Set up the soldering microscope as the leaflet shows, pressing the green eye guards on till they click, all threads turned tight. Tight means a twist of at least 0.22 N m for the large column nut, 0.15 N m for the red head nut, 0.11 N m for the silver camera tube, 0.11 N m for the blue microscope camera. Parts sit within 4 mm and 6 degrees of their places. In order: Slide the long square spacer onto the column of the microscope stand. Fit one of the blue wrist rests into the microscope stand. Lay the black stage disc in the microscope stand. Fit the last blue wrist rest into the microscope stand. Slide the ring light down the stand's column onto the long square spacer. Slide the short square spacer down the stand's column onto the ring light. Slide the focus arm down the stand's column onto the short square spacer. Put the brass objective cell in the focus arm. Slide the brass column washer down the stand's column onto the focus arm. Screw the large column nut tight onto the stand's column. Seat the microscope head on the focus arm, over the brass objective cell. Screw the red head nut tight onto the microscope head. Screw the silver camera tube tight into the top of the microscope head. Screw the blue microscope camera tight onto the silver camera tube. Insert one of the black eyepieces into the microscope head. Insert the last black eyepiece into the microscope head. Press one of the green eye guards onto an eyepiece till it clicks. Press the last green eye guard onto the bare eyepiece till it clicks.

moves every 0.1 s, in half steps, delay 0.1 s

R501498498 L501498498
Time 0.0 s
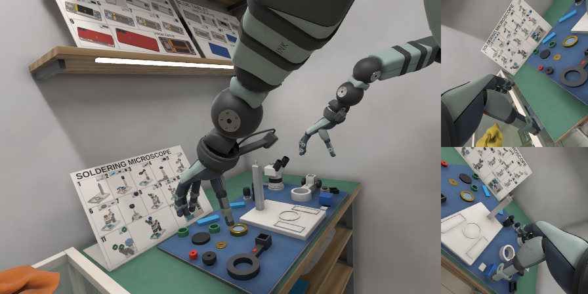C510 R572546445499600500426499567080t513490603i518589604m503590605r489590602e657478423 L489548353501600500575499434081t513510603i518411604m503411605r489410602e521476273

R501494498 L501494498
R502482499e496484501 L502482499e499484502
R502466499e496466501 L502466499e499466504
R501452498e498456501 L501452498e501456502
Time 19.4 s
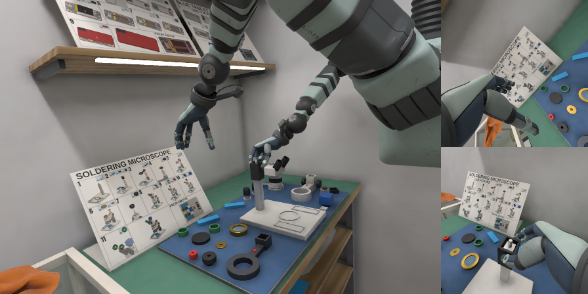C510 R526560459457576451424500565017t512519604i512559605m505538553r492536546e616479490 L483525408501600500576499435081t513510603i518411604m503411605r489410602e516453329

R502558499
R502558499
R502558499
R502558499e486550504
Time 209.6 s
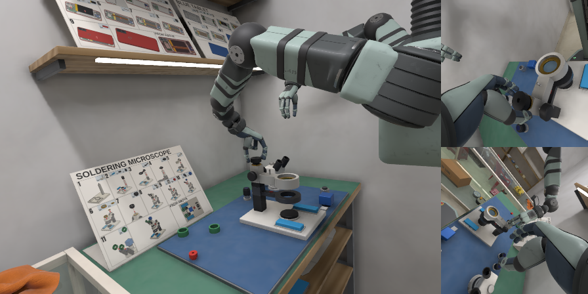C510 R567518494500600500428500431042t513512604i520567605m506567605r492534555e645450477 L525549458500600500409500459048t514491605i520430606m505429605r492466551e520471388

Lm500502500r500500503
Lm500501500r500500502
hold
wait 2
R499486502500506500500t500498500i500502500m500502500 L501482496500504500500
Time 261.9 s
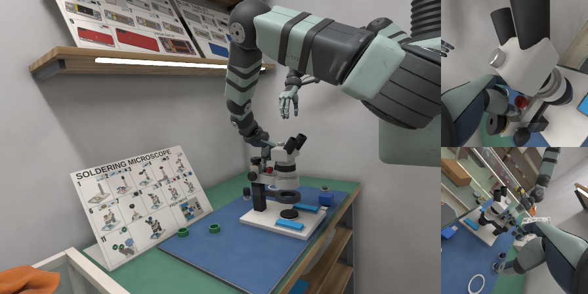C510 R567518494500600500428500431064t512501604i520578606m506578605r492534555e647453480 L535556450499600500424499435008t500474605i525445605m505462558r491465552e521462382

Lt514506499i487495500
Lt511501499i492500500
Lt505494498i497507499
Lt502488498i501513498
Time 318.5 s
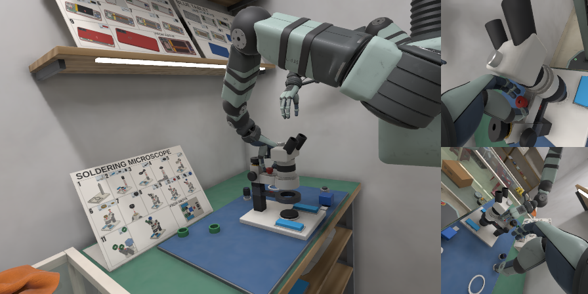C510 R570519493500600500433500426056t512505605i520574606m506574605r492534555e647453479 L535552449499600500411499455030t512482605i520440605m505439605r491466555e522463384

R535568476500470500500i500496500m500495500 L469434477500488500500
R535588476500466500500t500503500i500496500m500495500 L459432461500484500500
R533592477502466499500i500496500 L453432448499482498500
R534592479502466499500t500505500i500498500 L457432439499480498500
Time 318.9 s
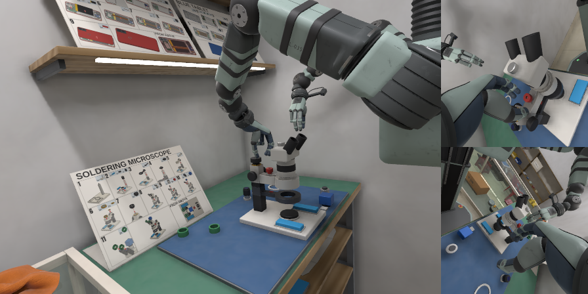C510 R577536489500600500450501413048t512509605i520570606m506569605r492534555e645455482 L527540443499600500416499446030t512482605i520440605m505439605r491466555e521454372

R536590478500466500500t501518497i499492499m500492498r500500498 L464436431500482500500
R538590478500466500500t500500499i500499500m500499500r500500501 L472438425500482500500
R536590478501466502500t500495500m500502500r500500501e455528518 L478440423500482500500
R536590478501464502500r500500501e449534517 L480440423500482500500
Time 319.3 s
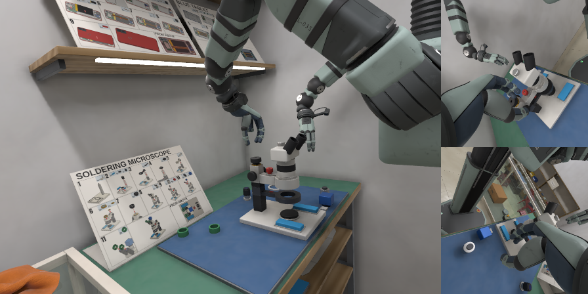C510 R585558484500600501477500403043t513512604i520568605m506568605r492534556e636459485 L520525425500600500425500433030t512482605i520440605m505439605r491466555e523445354

R534590481500464500500e442536515 L482438422499482498500
R530592482502466499500e438542514 L482438422499482498500
R525586483502470499500 L483440426500484500500
R516560490500480500500 L488454445498488501500
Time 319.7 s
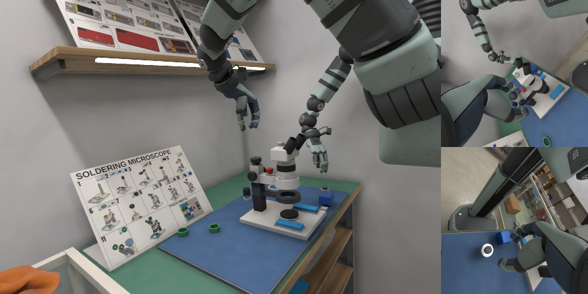C510 R591577481500600501502501400046t512510604i520568606m506569605r492534556e624468488 L516512410500600501434501424030t512482605i520440605m505439605r491466555e530440334

R509532496500490500500 L493470467498492499500
R504518499501494502500 L494478479499494498500
R502516499501496502500 L493478481500494500500
R503516497500496500500 L493480479e494512469
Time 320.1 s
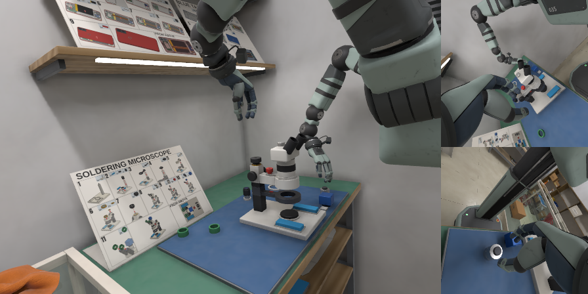C510 R592582481500600501506501400046t512510604i520568606m506569605r492534556e620472489 L514507406501600500438501422030t512482605i520440605m505439605r491466555e532439328

R503516497502496499500 L494478477500496500500e465540445
R501510498 L488472470500494500500e462548442
L480466462500492500500e473540453
R501500498500500500500 L487476472e486522477
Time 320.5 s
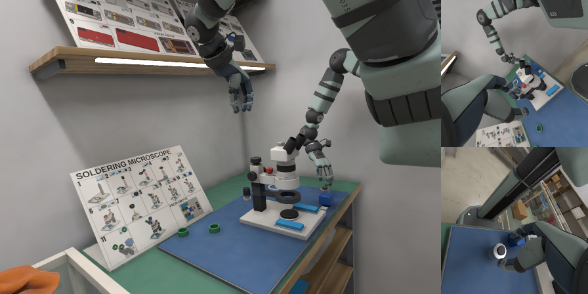C510 R592584480500600501508501400046t512510604i520568606m506569605r492534556e618473489 L511501399502600501442502419030t512482605i520440605m505439605r491466555e527447316

L497488488e493508496
hold
hold
hold
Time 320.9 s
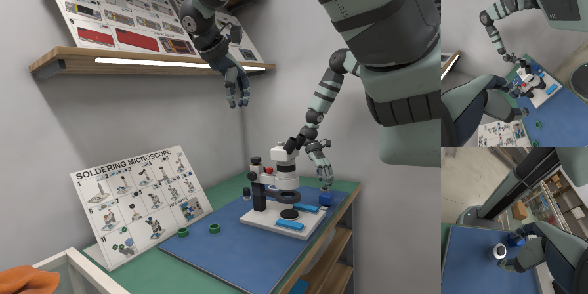C510 R592584481500600501508501400046t512510604i520568606m506569605r492534556e618474489 L511501399501600500442501419030t512482605i520440605m505439605r491466555e526448315

hold
hold
L503500497
hold
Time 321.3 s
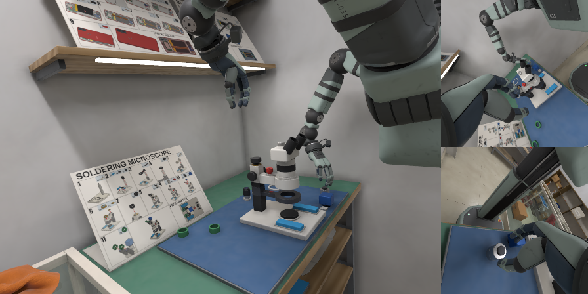C510 R592584480500600501508501400046t512510604i520568606m506569605r492534556e618473489 L511501398501600500442501419030t512482605i520440605m505439605r491466555e526448315

hold
hold
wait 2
R502512499
R502524501
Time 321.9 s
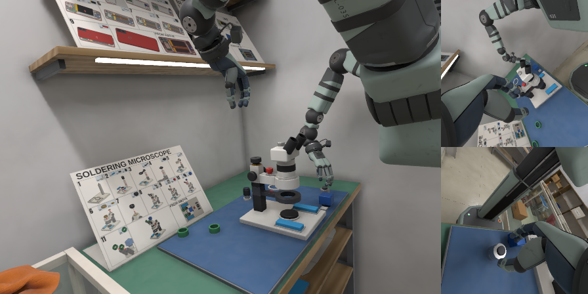C510 R592585480500600501507501400046t512510604i520568606m506569605r492534556e618474489 L511501398501600500442501419030t512482605i520440605m505439605r491466555e526448315

R502532501 L502500499
R502534499
R501528498
R502520499500500500500
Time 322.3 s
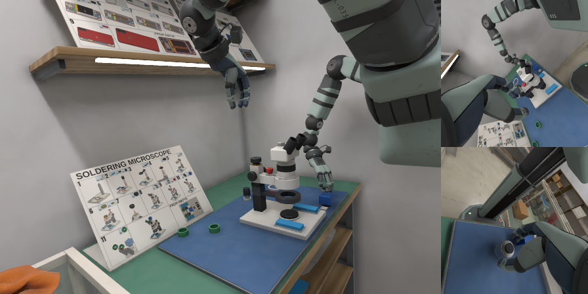C510 R592592481500600501508501400046t512510604i520568606m506569605r492534556e616480490 L511501399501600500442501419030t512482605i520440605m505439605r491466555e526448315

hold
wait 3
Rt500503500i500498500m500499500
Rt500506500i500495500m500495500
hold
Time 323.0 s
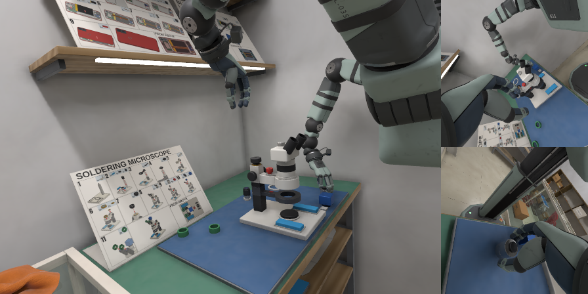C510 R592594481500600501508501400042t513512604i520566606m506567605r492534556e615481490 L511501398501600500442501419030t512482605i520440605m505439605r491466555e526448315

R501500498t500505500i500495500m500495500
Rt500504500i500494500m500495500
Rt500504500i500494500m500496500
Rt500504500i500494500m500496500
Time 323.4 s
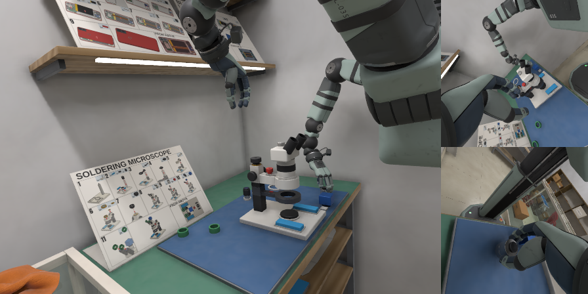C510 R592594481500600501508501400032t513517604i520561606m506562605r492534556e615481490 L511501398501600500442501419030t512482605i520440605m505439605r491466555e526448315

Rt500499500i500499499m500496500
Rm500495500
Rt500505499i499496499m500499500
Rt501514498i499492499m500498499r500500498
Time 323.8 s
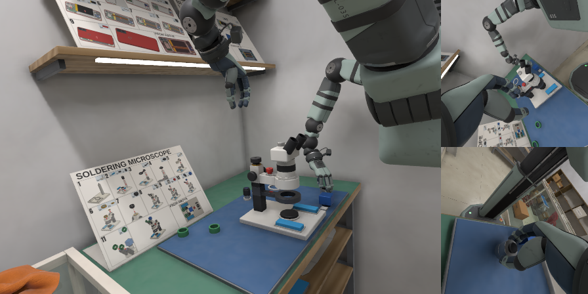C510 R592594481500600501508501400029t512516604i520558605m506559605r492534556e615481490 L511501398501600500442501419030t512482605i520440605m505439605r491466555e526448315

Rt501515497m500497498
R502496499r500500497
R502486499i499492498m499495498
R501472498i499491498r500500498
R497452495t501513497r500500498
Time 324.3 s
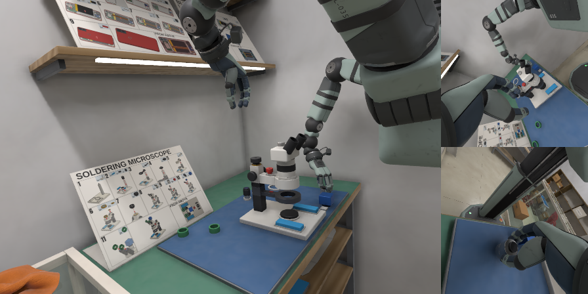C510 R592592481500600501508501400028t512518604i520558606m505559605r492534552e616479490 L511501399501600500442501419030t512482605i520440605m505439605r491466555e526448315

R491432490500502500500r500500498
R485416481500506500500t501515497i499490498m500494499r500500498
R476406473500508500500t502517496i499489497m500493498r500500498e534438481
R469404469500508500500r500501498
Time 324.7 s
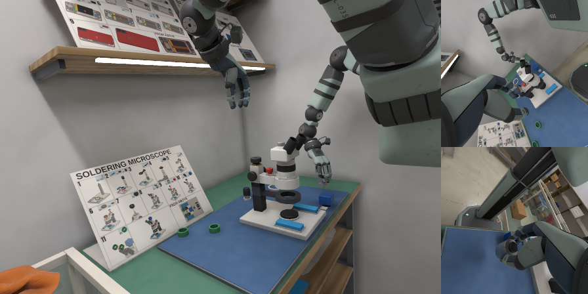C510 R590577478500600501504501400027t512518604i520558606m505559605r492534550e622466486 L511501398501600500442501419030t512482605i520440605m505439605r491466555e526448315

R465406468498508501500r500501498
R460408467498506501500
R458410465500506500500
R455414462500508500500r500501499
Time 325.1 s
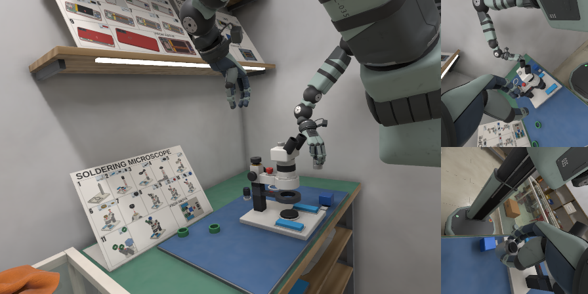C510 R580554470500600501499501400027t512518604i521557605m505558605r492535548e627455480 L511501398501600500442501419030t512482605i520440605m505439605r491466555e526448315

R453416461500508500500
R450418459500508500500
R448422458501508502500
R443426455501508502500
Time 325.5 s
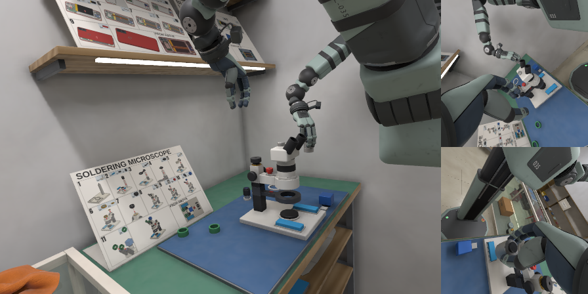C510 R570538463500600501493501400027t512518604i521557605m505558605r492536547e629450476 L511501398501600500442501419030t512482605i520440605m505439605r491466555e526448315

R440430452498508501500
R435438449498508501500e472502495
R433448447500508500500e461504494
R430468446501508502500
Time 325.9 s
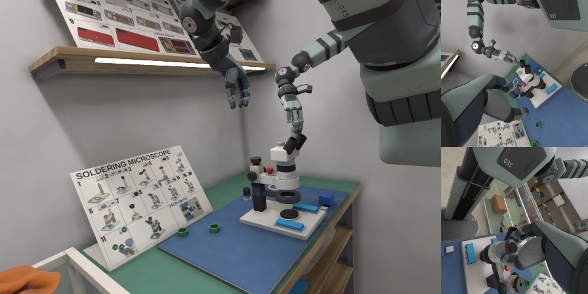C510 R554523450500600501486501401027t512518604i521557605m505558605r492536547e624449474 L511501398501600500442501419030t512482605i520440605m505439605r491466555e526448315

R437488448501506502500
R457510463500504500500
R480524480
R496520493499502502500
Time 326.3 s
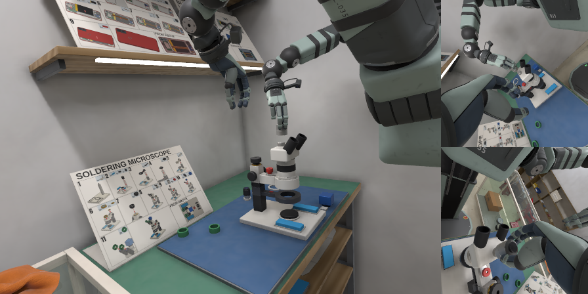C510 R544524442500600501483501401027t512518604i521557605m505558605r492536547e615451472 L510501398501600500442501419030t512482605i520440605m505439605r491466555e526448315

hold
hold
hold
hold
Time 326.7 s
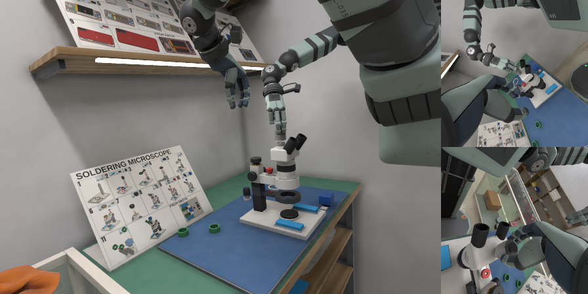C510 R544525442499600500482500402027t512518604i521557605m505558605r492536547e615451472 L511501398501600500442501419030t512482605i520440605m505439605r491466555e526448315

hold
R502498501
hold
Rt503518496i497489497
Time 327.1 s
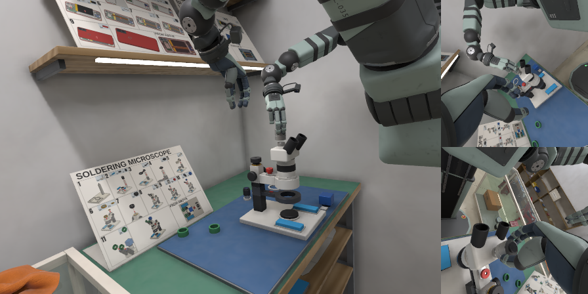C510 R544525442499600500482500402027t512518604i521557605m505558605r492536547e615451472 L510501398501600500442501419030t512482605i520440605m505439605r491466555e526448315

R504498501
hold
hold
hold
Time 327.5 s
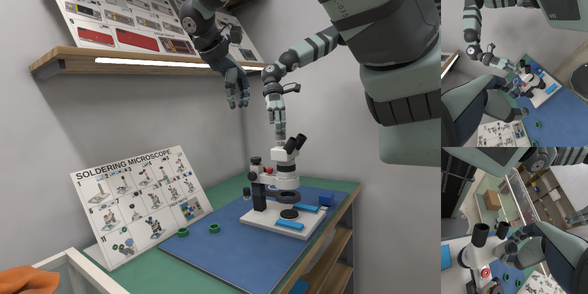C510 R544525442499600500482500402027t513518605i519558605m505558605r492536547e615451472 L511501398501600500442501419030t512482605i520440605m505439605r491466555e526448315

hold
hold
R502500499499500498500t501518496m501495499
R501506498501500496500
R501510498501500496500
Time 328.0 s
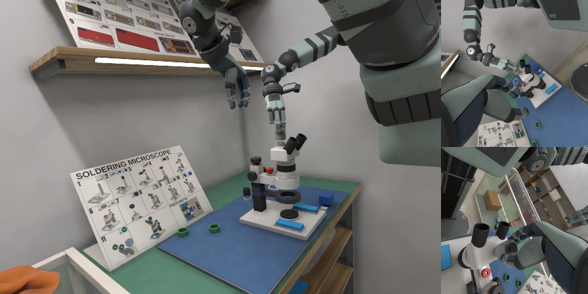C510 R544526442501600501483501402027t513518605i519558606m506558605r492536547e614451472 L511501398501600500442501419030t512482605i520440605m505439605r491466555e526448315

R503510497499500496500
R504508499499500496500
R504508501
R502510501
